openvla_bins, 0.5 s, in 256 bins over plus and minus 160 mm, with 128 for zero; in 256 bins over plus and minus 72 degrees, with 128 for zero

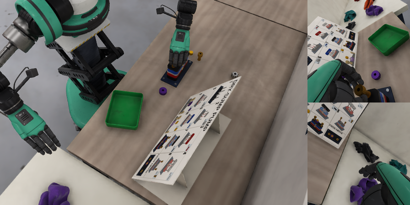R -354 103 855, -1 51 86, 74 58 -34, 96, tips 15 -12 123, 21 106 124, 4 106 125, -13 107 122, -28 104 102. L 84 -182 1118, -4 57 82, 22 -80 56, 21, tips 15 -28 124, 21 -63 126, 4 -65 125, -13 -62 122, -28 -63 110. Base. Camera 997, 1 -51 -86

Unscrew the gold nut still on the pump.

128 128 128 128 128 128 255 128 128 128 128 128 128 128 128 128 128 128 128 128 128 128 127 129 127 130 91 65 4 129 115 124 128 135 126 128 130 127 128 129 128 128 129 128 128 128 128
